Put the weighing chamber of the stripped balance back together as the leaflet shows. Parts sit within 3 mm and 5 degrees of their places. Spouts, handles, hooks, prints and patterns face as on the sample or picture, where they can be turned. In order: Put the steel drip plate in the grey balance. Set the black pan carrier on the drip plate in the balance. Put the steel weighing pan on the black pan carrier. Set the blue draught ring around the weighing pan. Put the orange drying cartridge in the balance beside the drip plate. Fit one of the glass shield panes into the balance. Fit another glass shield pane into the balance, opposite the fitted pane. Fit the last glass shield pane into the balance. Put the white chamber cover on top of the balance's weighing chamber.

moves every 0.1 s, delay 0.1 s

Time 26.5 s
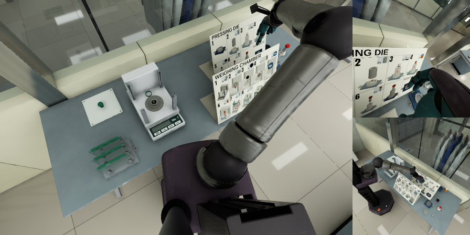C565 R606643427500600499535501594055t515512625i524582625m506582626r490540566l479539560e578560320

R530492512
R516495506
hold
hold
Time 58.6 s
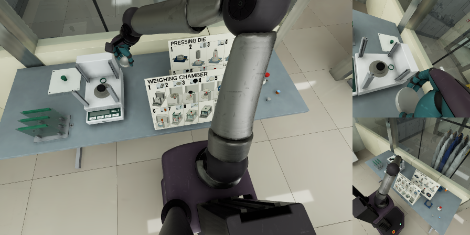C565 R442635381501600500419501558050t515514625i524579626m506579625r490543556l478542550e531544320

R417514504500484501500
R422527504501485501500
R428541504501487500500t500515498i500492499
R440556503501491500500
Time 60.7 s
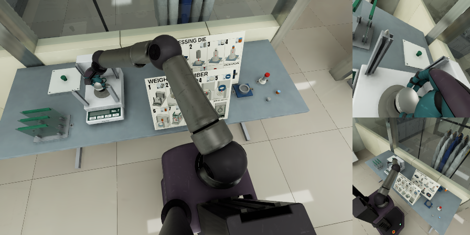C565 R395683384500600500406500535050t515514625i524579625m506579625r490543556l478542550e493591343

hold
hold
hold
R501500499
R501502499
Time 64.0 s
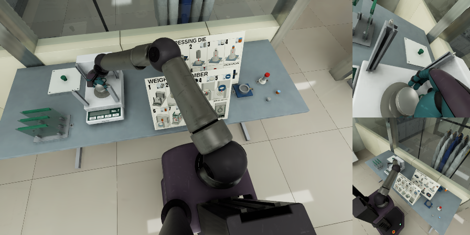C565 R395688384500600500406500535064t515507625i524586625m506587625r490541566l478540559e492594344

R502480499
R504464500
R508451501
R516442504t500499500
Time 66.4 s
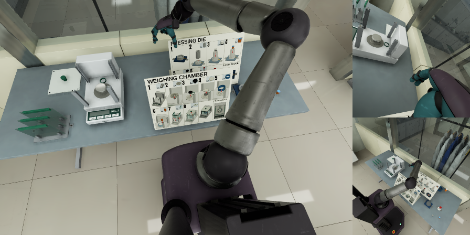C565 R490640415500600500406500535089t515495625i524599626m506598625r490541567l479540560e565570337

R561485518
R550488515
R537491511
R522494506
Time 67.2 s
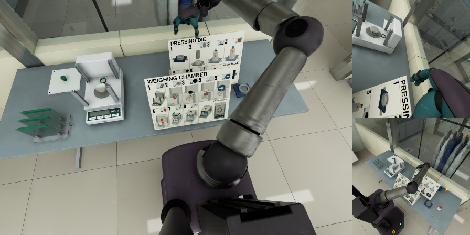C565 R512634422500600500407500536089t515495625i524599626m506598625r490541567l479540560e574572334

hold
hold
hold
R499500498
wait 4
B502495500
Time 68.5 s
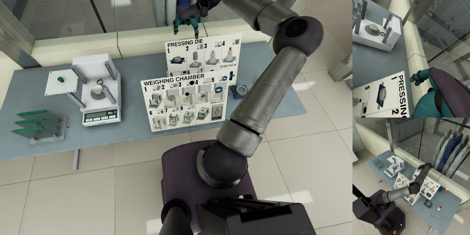C565 R512634422500600500407500536089t515495625i524599626m506598625r490541567l479540560e573572334

B523455501
B526449501
B528445500
B530442501
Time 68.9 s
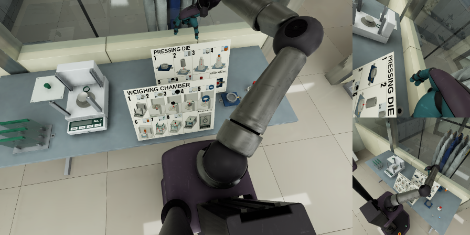C565 R512634422500600500407500536089t515495625i524599626m506598625r490541567l479540560e571572333

B531440501
R500499499 B531439501
B530441500
B529443500
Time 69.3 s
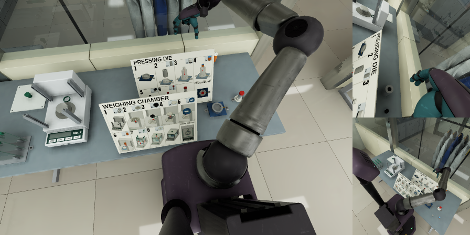C565 R512635422500600500407500536089t515495625i524599626m506598625r490541567l479540560e571572332

B527447501
B524452501
B521459501
B517466500
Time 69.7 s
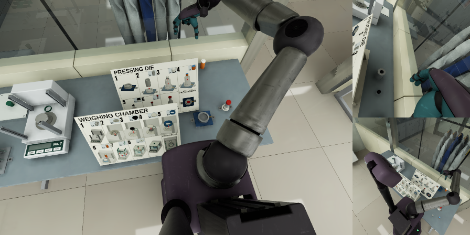C565 R512635422500600500407500536089t515495625i524599626m506598625r490541567l479540560e571572332

B513474500
B509483500
B505492500
hold
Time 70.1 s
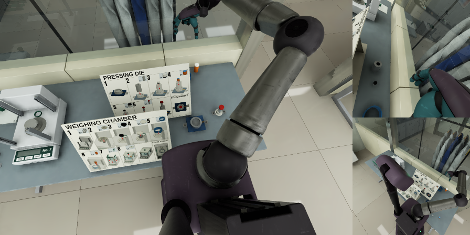C565 R512635422500600500407500536089t515495625i524599626m506598625r490541567l479540560e572572334

hold
hold
hold
R501509499
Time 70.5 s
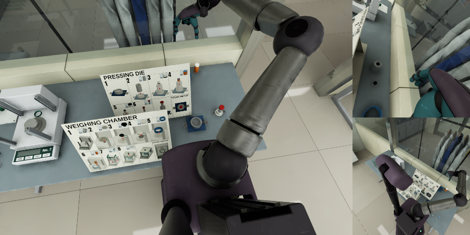C565 R512634422500600500407500536089t515495625i524599626m506598625r490541567l479540560e574572335

R501521499
R502538498
R503552498
R503563498
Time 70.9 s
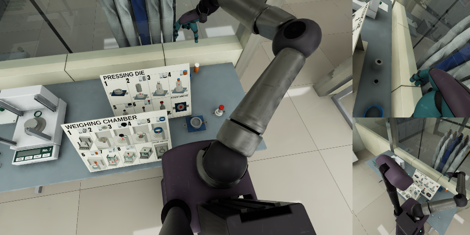C565 R512642422500600500407500536089t515495625i524599626m506598625r490541567l479540560e574574335

R503570498
R503573497
R503574497
R503575497e506544513
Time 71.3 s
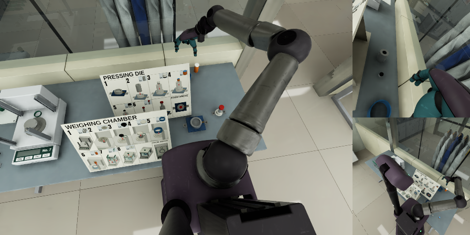C565 R513664422500600500407500536089t515495625i524599626m506598625r490541567l479540560e577583339

R503574497
R503571498
R503566498
R502554498
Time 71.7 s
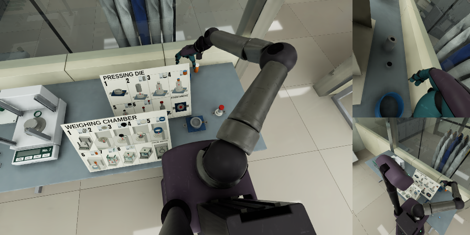C565 R514687421500600500407500536089t515495625i524599626m506598625r490541567l479540560e578597343

R501540498
R500523498
R500511499
hold
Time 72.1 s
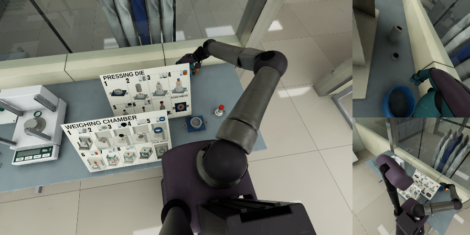C565 R515700421500600500407500536089t515495625i524599626m506598625r490541567l479540560e578607345

hold
hold
hold
R499505498
R499511498
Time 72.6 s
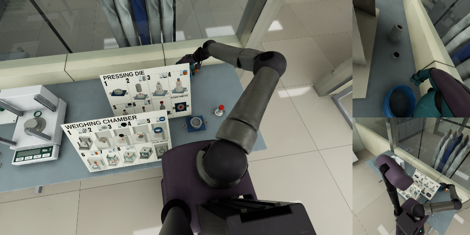C565 R515701421500600500407500536089t515495625i524599626m506598625r490541567l479540560e578607345

R499518498
R499520499
R500518499
R500513499
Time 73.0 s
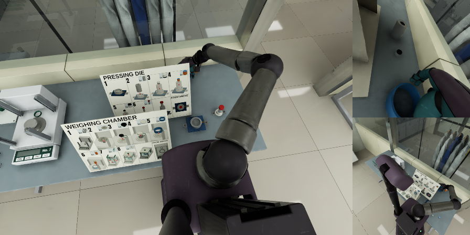C565 R514706421500600500407500536089t515495625i524599626m506598625r490541567l479540560e577610346

hold
hold
R500501499
hold
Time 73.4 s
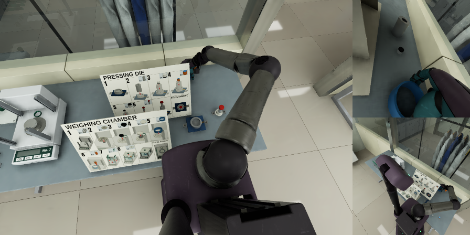C565 R514709421500600500407500536089t515495625i524599626m506598625r490541567l479540560e577613346

hold
hold
Rt500504500i500495500m500495500
hold
Rt500504500
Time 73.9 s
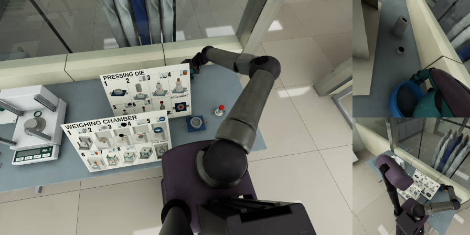C565 R514709421500600500407500536084t515497625i523596626m506596625r490541567l479540560e577613346

Rt500504500i500496500m500495500
Rt500504500i500496500m500495500
Rt500504500i500496500
Rt500499500i500496500m501500500
Rt500502500i500499500m501499500
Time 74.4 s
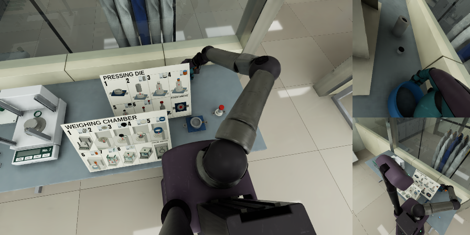C565 R514709421500600500407500536075t515501624i524591625m506591626r490541567l479540560e577613346

Rt500507500i500498500m500497499r500500498l500500499
Rt500513500i500497500m500494499r500500497l500500497
Rt500512501i500495501
Rt500513501i500493501m500492500r500500497
Ri499493500r500500497l501501498
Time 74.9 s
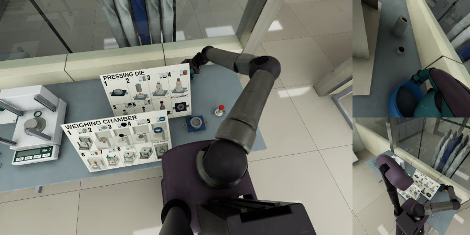C565 R514709421500600500407500536073t515502624i524591625m506590625r490541564l479540557e577613346

Rl501501498
Rt501513500r500500497l501501498
Rr500500497l500500498
hold
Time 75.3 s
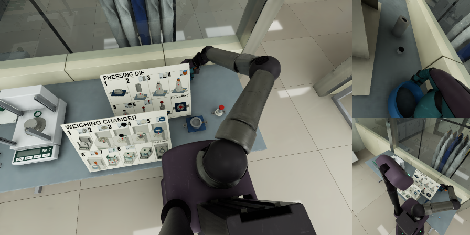C565 R514709421500600500407500536073t515502625i523590625m506590625r490541561l479541555e577613346

R500497499r500501497l500500498
R500489499
R500479499
R500462499t500513500r499501498l500501498
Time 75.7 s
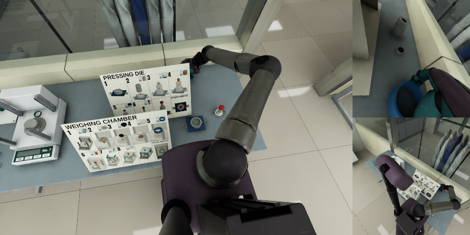C565 R514708421500600500407500536073t515502624i523590625m506590625r490541557l479541552e577612346

R500448499
R498436499e504460491
R495431497
R490434494499505500500
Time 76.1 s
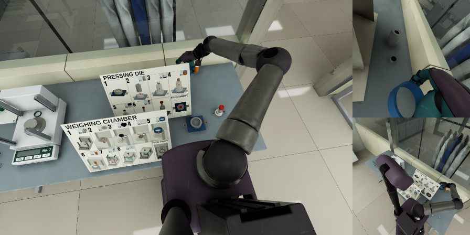C565 R514692421500600500407500536073t515502624i523590625m506590625r490542556l478542551e578602344

R486440493499511500500
R482451491500518500500
R480460491500522500500
R479468491500524500500
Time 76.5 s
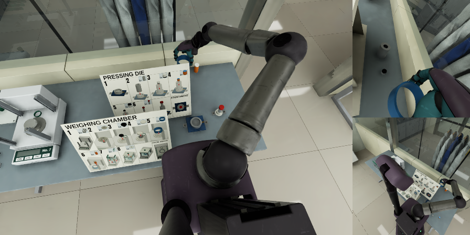C565 R510673419500600500412500547073t515502624i523590625m506590625r490542556l478542551e577586340

R479473491500525500500
R478477490500525500500
R478480490500526500500
R478482490500526500500
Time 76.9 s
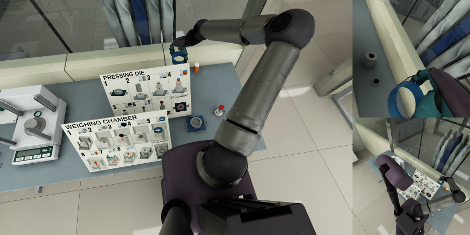C565 R503665416500600500428501569073t515502624i523590625m506590625r490542556l478542551e567569336

R478483490500526500500
R478484490500526500500
R478485490500526500500
R478485490501526500500
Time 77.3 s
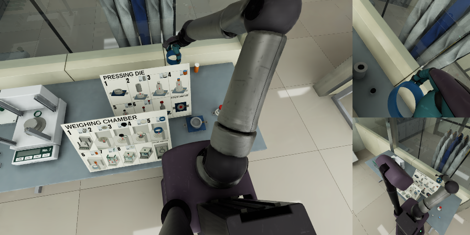C565 R496661413500600499450501587073t515502624i523590625m506590625r490542556l478542551e548555331

R477485490501526500500
R477485490501526500500
R477485490500526500500
R477484490500526500500
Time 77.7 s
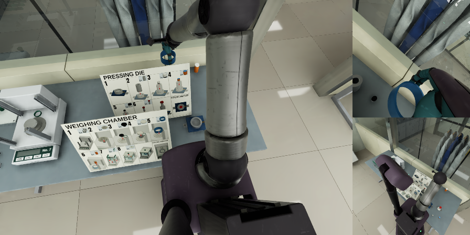C565 R489657410500600499477501597073t515502624i523590625m506590625r490542556l478542551e523547323

R476484490500526499500
R474483489501526499500
R473483489501525499500
R471482488501525500500
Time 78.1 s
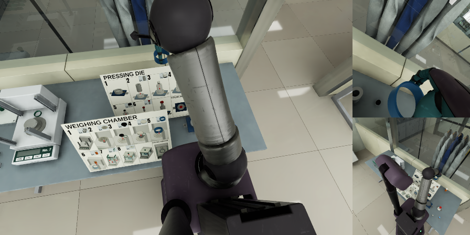C565 R481652407500600499505501600073t515502624i523590625m506590625r490542556l478542551e503546313

R468481486501525500500
R461478483500520500500
R453474479500515499500
R446470477
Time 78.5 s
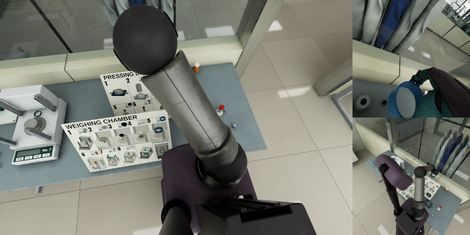C565 R470646403500600499530501595073t515502624i523590625m506590625r490542556l478542551e489549304

R442468475
R443468476
R447470477
R457476481
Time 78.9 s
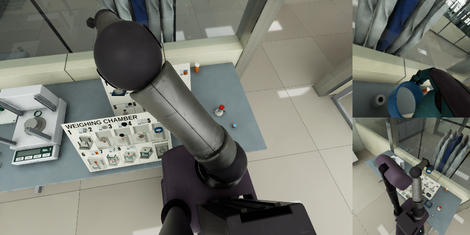C565 R452636396501600500535500594073t515502624i523590625m506590625r490542556l478542551e483550297

R468482485t499513500r500501500
R481488491
R491493495
R497497498500500501500
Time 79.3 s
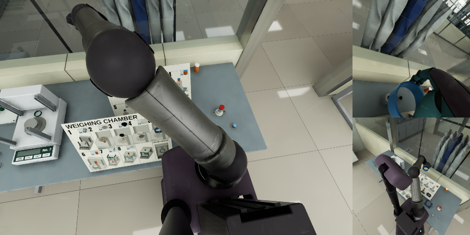C565 R442631392501600499535500594073t514502624i523590625m506590625r490543556l478542551e481551294

hold
R501499499
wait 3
R503499499
hold
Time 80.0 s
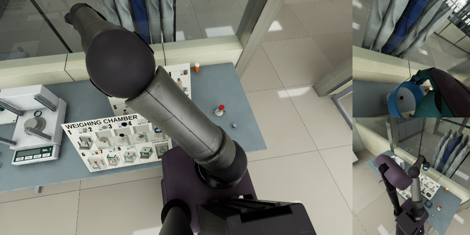C565 R441631392500600499535501594073t514502624i523590625m506590625r490543556l478542551e481551294

hold
R502498499t501513500
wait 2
B499502500
B498507500
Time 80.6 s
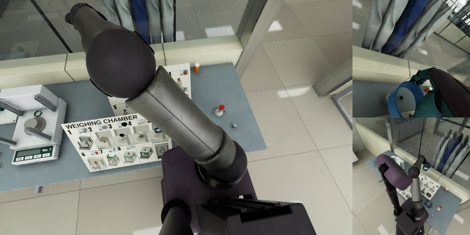C565 R441631392500600499535501594073t514502624i523590625m506590625r490543556l478542551e481551294

B496514500
B493521499
B491527499
B489534499
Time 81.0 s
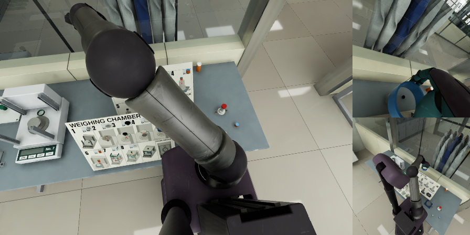C565 R441631391500600499535501594073t515502624i523590625m506590625r490543556l478542551e480551294

B487540499
B485545499
B484550499
B483554499
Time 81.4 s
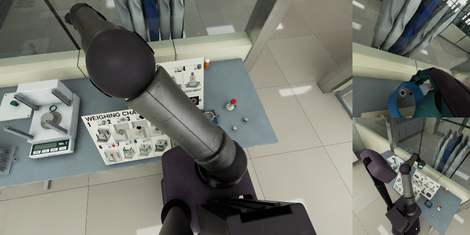C565 R441631391500600499535501594073t515502624i523590625m506590625r490543556l478542551e481551294

B482558499
Rt502513501 B481561499
B480564498
B479565498
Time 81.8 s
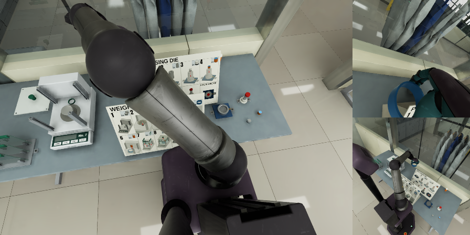C565 R441631391500600499535501594073t515502624i523590625m506590625r490543556l478542551e481551294

B478566498
B479565499
Rt499514500m501494499 B479565499
B480563498
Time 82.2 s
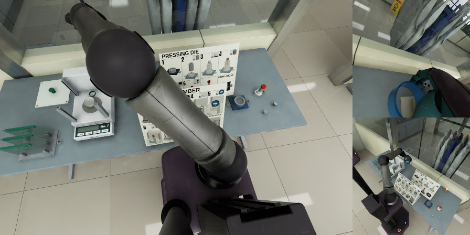C565 R441631392500600499535501594073t516502624i523590625m506589625r490543556l478542551e481551294

B480561498
B481558499
B483554499
B484550499
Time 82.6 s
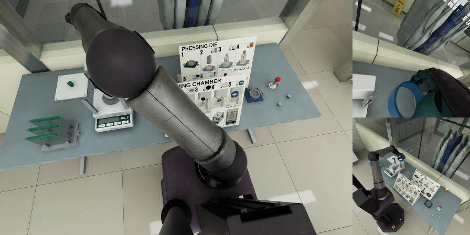C565 R442631392500600499535501594073t515502624i523590625m507590625r490543556l478542551e481551294

B486545499
B487539499
B489533499
B491527499
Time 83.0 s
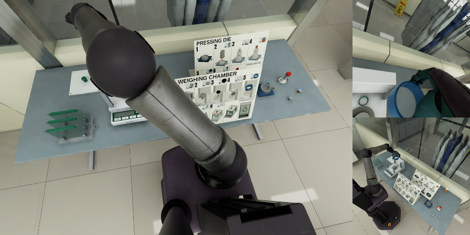C565 R442631392500600499535501594073t515502624i524590625m507590625r490543556l478542551e482551294

B494521499
B496514500
Rt501513500
hold
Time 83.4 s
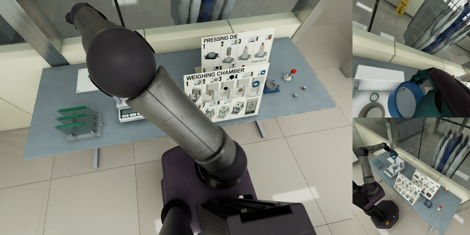C565 R442631392500600499535501594073t515502624i524590625m507590625r490543556l478542551e482551294

hold
hold
hold
hold
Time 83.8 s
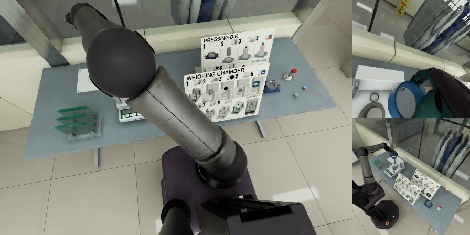C565 R441631392500600499535501594073t515502624i524590625m507590625r490543556l478542551e481551294

hold
hold
R501507498
R500518498
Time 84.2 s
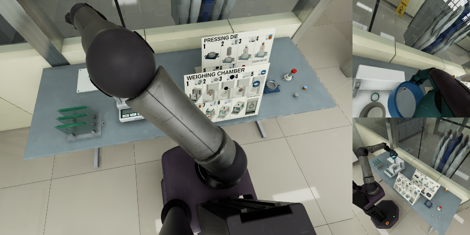C565 R441631392500600499535501594073t515502624i524590625m507590625r490543556l478542551e481551294

R499534496
R499547495
R499557494
R498564494
